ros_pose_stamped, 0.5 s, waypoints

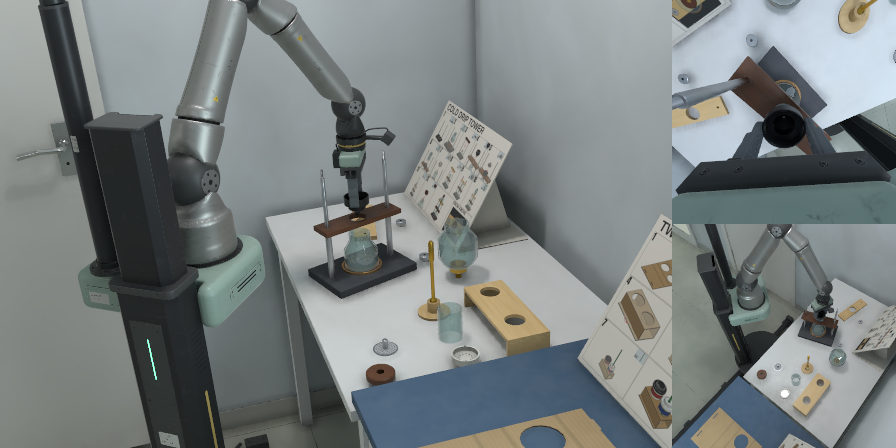R 402 -193 205, 0 0 -100, -97 -26 0, 58. Base. Camera -1237 -926 954, 82 40 -41, 40 -91 -9
pose: {position: {x: 0.4022, y: -0.1933, z: 0.2051}, orientation: {x: 0.794, y: -0.607, z: -0.002, w: 0.001}}
gripper: {position: 0.0577}
base: {forward: 0.0000, left: 0.0000, turn_left: 0.000}

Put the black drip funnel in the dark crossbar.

pose: {position: {x: 0.4025, y: -0.1931, z: 0.1737}, orientation: {x: 0.795, y: -0.607, z: -0.002, w: 0.001}}
gripper: {position: 0.0453}
